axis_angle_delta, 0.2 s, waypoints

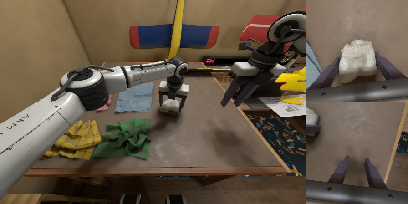R 453 -326 922, 0 0 -100, 1 -100 0, 45. L 540 -98 793, 10 -3 -99, -28 -96 0, 96. Base. Head 0 45. Camera 151 0 1228, 71 0 -71, 0 -100 0

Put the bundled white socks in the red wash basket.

right position: 0.0 0.0 0.0; rotation: -0.67 0.58 -0.47 0.4
left position: 0.0 0.0 0.0; gripper: 8.8
base: 0.0 0.0 0.0
head: 0.1 0.0
